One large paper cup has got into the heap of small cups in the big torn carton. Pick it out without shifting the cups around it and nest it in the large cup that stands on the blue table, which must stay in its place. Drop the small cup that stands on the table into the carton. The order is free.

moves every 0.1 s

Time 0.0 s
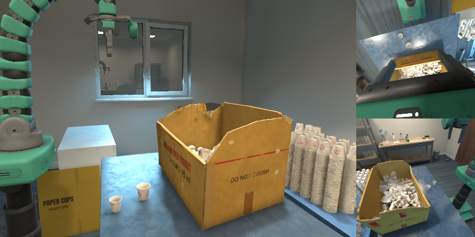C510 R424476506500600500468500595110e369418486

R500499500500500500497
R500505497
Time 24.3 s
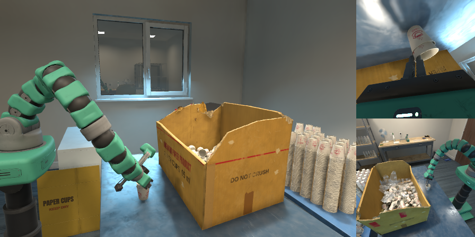C510 R469618487528569567423475558006e422522430

R500499500500500500512
hold
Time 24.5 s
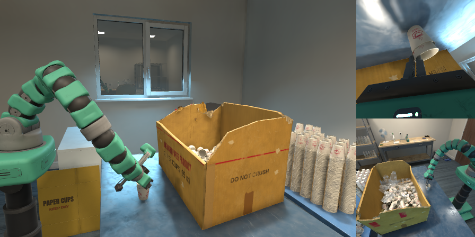C510 R469618487528569567423475558014e422522430

R499499500
hold
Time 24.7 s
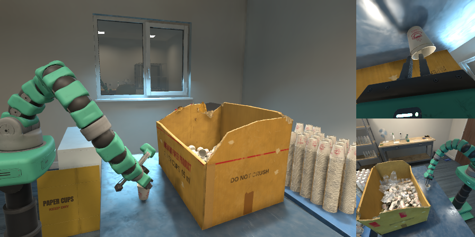C510 R469618487528569567423475558018e422522430

hold
hold
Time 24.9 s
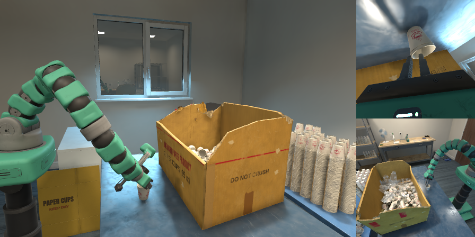C510 R469618487528569567423475558018e421522430

R500493499500500500497
R499483496e501485494
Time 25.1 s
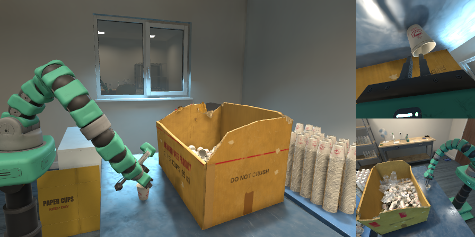C510 R469617487528569567423474558018e421521429

R497470494500500500518e499473491
R497458493e493464491
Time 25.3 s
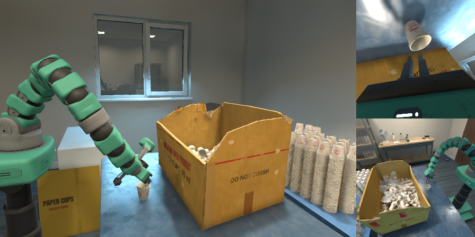C510 R468612485528569566423475559015e421515427

R499452495501500500537e491460494
R499455496501499500500
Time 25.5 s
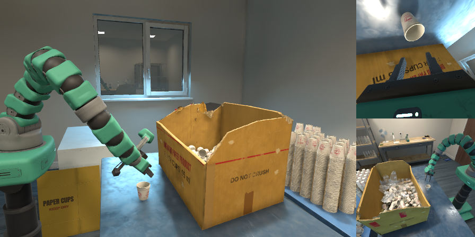C510 R467601484528569566423475559052e419506426

R500462496501499500508
R500470497
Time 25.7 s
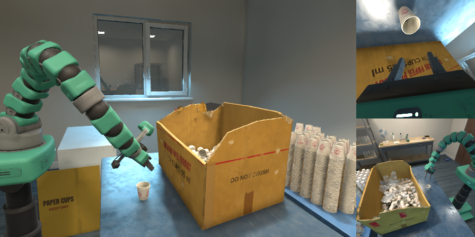C510 R467592483527569567423474558060e417499426

R500481498
hold
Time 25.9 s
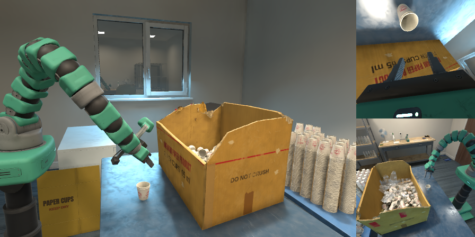C510 R467589483527569567423474558060e416495426

hold
hold
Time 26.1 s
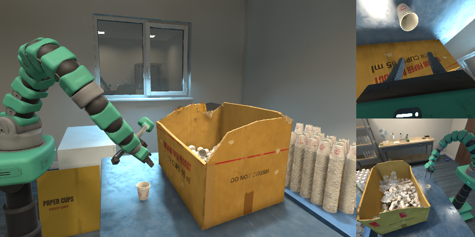C510 R467589483527569567423474558060e416495426

hold
hold
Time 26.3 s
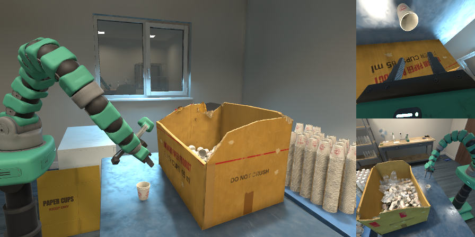C510 R467589483527569567423474558060e416495426

hold
hold
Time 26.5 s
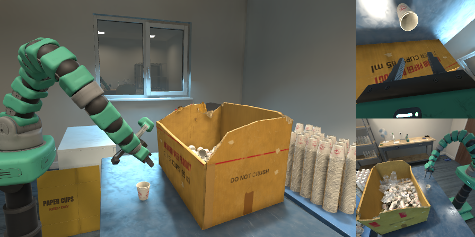C510 R467589483527569567423474558060e416495426

hold
hold
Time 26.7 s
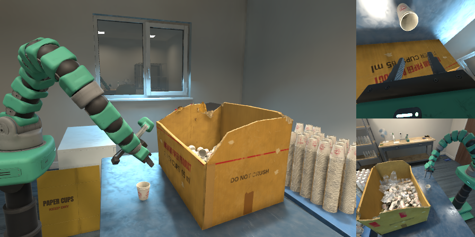C510 R467589483527569567423474558060e416495426

done
